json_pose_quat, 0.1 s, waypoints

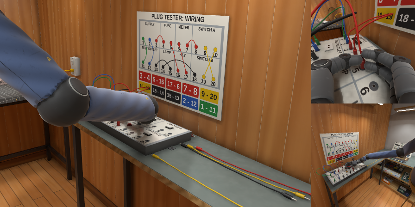R 855 122 68, 26 93 -26, 95 -29 -10, 0, tips 0 -13 158, 15 5 160, -15 13 161. Base. Camera 244 -1148 546, 47 83 -30, 87 -49 1
{"arm": {"position": [0.855, 0.122, 0.068], "rotation": [0.391, -0.656, -0.449, -0.464], "gripper": 0.000, "thumb": [0.000, -0.013, 0.158], "index": [0.015, 0.005, 0.160], "middle": [-0.015, 0.013, 0.161]}, "base": [0.000, 0.000, 0.000]}

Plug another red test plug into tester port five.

{"arm": {"position": [0.854, 0.121, 0.064], "rotation": [0.400, -0.658, -0.441, -0.462], "thumb": [0.000, -0.004, 0.152], "index": [0.015, -0.003, 0.156], "middle": [-0.015, 0.004, 0.156]}}
